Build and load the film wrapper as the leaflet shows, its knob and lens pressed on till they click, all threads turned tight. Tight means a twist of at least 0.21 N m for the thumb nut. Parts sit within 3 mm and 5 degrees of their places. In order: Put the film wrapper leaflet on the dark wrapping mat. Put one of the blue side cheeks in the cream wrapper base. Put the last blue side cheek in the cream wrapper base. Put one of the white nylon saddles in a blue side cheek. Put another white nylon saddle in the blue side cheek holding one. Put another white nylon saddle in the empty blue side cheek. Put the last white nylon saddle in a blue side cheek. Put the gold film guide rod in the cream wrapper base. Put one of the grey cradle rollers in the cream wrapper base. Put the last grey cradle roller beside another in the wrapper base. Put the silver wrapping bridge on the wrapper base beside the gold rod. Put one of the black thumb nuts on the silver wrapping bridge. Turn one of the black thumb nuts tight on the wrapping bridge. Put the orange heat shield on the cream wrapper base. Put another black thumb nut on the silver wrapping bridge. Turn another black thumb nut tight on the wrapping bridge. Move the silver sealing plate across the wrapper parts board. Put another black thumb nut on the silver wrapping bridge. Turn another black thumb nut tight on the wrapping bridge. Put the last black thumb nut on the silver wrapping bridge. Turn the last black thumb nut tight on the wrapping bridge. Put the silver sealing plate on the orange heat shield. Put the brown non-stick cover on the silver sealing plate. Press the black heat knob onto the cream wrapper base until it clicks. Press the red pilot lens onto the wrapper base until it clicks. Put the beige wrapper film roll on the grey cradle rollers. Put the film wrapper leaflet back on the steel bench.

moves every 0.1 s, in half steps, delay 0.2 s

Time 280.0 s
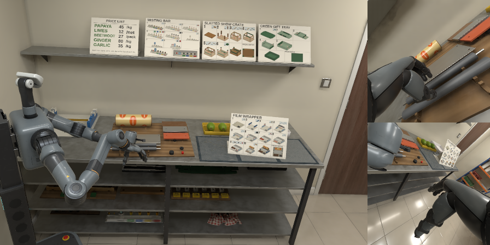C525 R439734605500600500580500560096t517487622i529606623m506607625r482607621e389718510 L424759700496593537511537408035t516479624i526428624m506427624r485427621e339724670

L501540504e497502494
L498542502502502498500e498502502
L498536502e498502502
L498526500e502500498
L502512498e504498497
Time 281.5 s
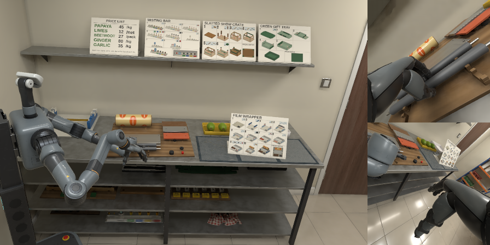C525 R439734605500600500580500560096t517487622i529606623m506607625r482607621e389718510 L425771701497593538510538408026t517475624i525432624m506433625r486433621e339724668

Li500505500
Lt501486497i500505499m500504499r500502499
Lt502474492i499512496m500509497
Lt504465486i499518493m500512496r500503499
Lt504467487r500504499
Lt504467487i498519493m500512496
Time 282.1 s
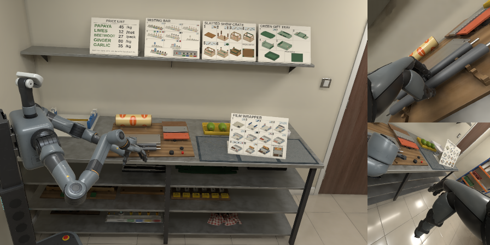C525 R439734605500600500580500560096t517487622i529606623m506607625r482607621e389718510 L425771701497593538510538408023t517474624i525435625m506434625r486434621e339724668

hold
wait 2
Le500508488
Le500514478
Le500514476
Le502512475
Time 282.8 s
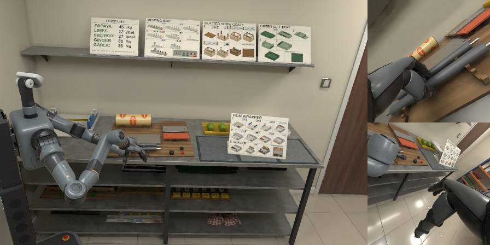C525 R439734605500600500580500560096t517487622i529606623m506607625r482607621e389718510 L425771701497593538510538408021t517473623i525435625m506435625r486435621e339725667

Le502510475
hold
hold
hold
L500482502
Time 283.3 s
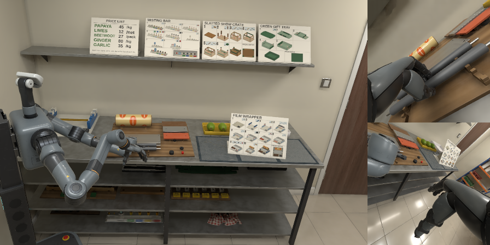C525 R439734605500600500580500560096t517487622i529606623m506607625r482607621e389718510 L425771701496593538510538408021t517473623i525435625m506435625r486435621e338727662

L500460502
L500430500e501486536
L498408500e502474553
L489394518e498474557
L479396539e490480557
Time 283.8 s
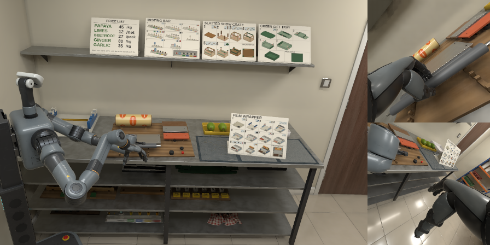C525 R439734605500600500580500560096t517487622i529606623m506607625r482607621e389718510 L425763701497593538510538408021t517473623i525435625m506435625r486435621e338727666

L463426572e472494566
L447460599
L440486613
L438494615
L435498612500502500500
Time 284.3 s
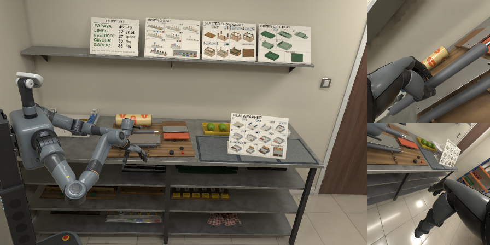C525 R439734605500600500580500560096t517487622i529606623m506607625r482607621e389718510 L417742716497593538510538408021t517473623i525435625m506435625r486435621e332724683

L433498608
L428498607
L424498606
L421498600
L418496597
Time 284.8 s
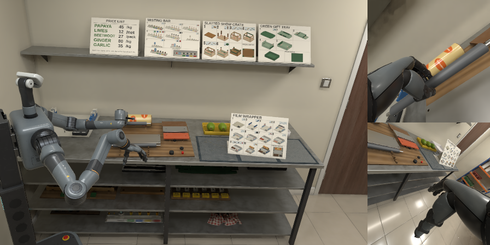C525 R439734605500600500580500560096t517487622i529606623m506607625r482607621e389718510 L400742747497593537509537408021t517473623i525435625m506435625r486435621e315727698

L414496593e427496534
L409496590500502500500e422492531
L404496587e423492524
L402496585e426492520
L401498581e428490515
